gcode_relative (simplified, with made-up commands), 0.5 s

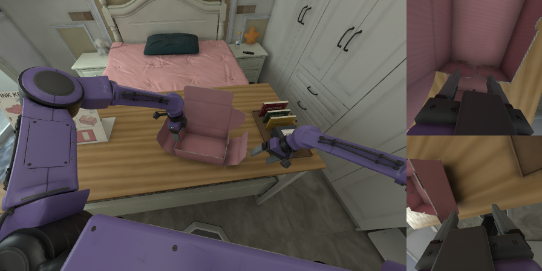R 479 -188 93, 2 45 -89, -4 -89 -45, 80. L 543 214 89, 2 0 -100, -100 5 -2, 63. Base. Head 10 53. Camera 119 12 682, 59 11 -80, 18 -98 0

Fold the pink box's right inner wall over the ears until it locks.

T1 G91 G1 X0.7 Y0.9 Z-0.1
T2 G91 G1 X0.0 Y0.0 Z0.0 A0.0 B0.0 C0.0 S63.8
